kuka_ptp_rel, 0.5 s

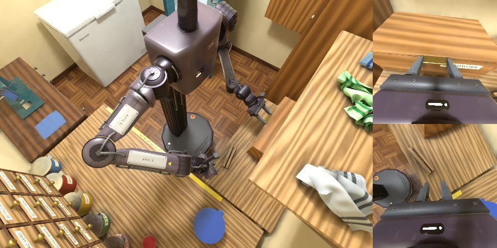R joints 88 86 -119 121 -30 -4 48, 417 -257 981, 37 41 -83, 89 -42 18, 29. L joints -15 28 -37 115 38 -32 14, 486 163 962, 89 2 -46, 2 -100 0, 60. Torso joints 861. Base. Camera 432 -456 1879, -29 30 -91, 78 63 -4

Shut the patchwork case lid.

L: PTP_REL {A1 -0.06, A2 0.03, A3 -0.16, A4 -0.22, A5 0.06, A6 0.73, A7 -0.10}
L: GRIP(57.0)
